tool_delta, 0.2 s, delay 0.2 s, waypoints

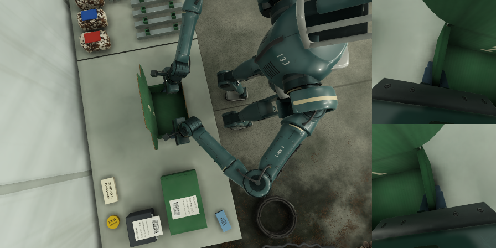R -105 980 316, -39 92 -8, -20 0 98, 9. L -59 980 90, -40 91 -8, -19 0 98, 9. Base. Camera 1822, 0 99 14, 100 0 0

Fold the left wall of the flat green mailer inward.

R503501494500501500521 L503499494501500500521 B500500500
